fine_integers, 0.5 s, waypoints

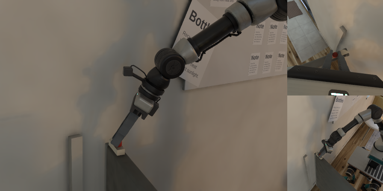R 483 490 1040, 33 37 -87, 76 -65 1, 21. Camera -159 917 1392, 75 -61 -27, -62 -79 5
48340,49032,104029,-25904,-11886,-6983,2103

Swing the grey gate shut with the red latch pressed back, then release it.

48842,60283,104019,-24476,-13851,-6593,0
